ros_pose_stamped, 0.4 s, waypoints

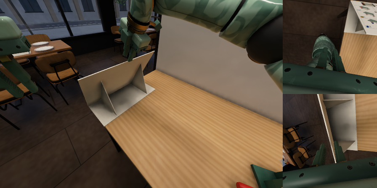R 611 64 294, 35 34 -87, -61 -63 -49, 23. L 357 260 316, 0 0 -100, 63 -78 0, 14. Base. Head 1 42. Camera 199 1 447, 74 1 -67, 1 -100 0
right_pose: {position: {x: 0.6114, y: 0.0638, z: 0.2944}, orientation: {x: -0.896, y: 0.364, z: -0.099, w: 0.233}}
right_gripper: {position: 0.0232}
left_pose: {position: {x: 0.3565, y: 0.2602, z: 0.3159}, orientation: {x: 0.944, y: 0.331, z: -0.001, w: 0.001}}
left_gripper: {position: 0.0142}
base: {forward: 0.0000, left: 0.0000, turn_left: 0.000}
head: {pan: 0.012, tilt: 0.737}

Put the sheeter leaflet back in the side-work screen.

right_pose: {position: {x: 0.6183, y: 0.0785, z: 0.2570}, orientation: {x: -0.896, y: 0.358, z: -0.099, w: 0.242}}
left_pose: {position: {x: 0.3561, y: 0.2599, z: 0.3161}, orientation: {x: 0.943, y: 0.331, z: -0.001, w: 0.001}}
base: {forward: 0.0000, left: 0.0001, turn_left: 0.001}
